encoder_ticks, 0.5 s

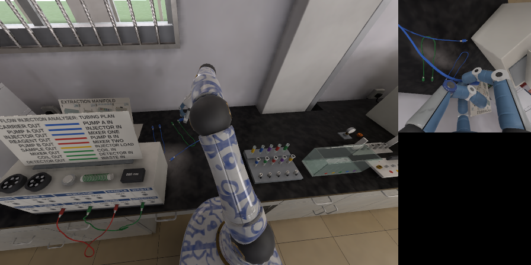R joints -32 37 -40 75 48 88 -117, 555 173 268, -11 44 -89, -23 86 45, 14, tips 0 28 101, 8 -1 128, -8 0 129. Torso joints 544. Base. Head -5 47. Camera 20 144 748, 68 -6 -73, -9 -100 0
1687,2465,1588,2907,2595,3045,714,14,0,28,101,8,-1,128,-8,0,129,544,0,0,2048,1992,2583

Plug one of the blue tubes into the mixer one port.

1668,2400,1526,2900,2639,2994,998,11,0,28,102,-6,-1,118,5,-2,121,544,0,0,2048,1991,2583
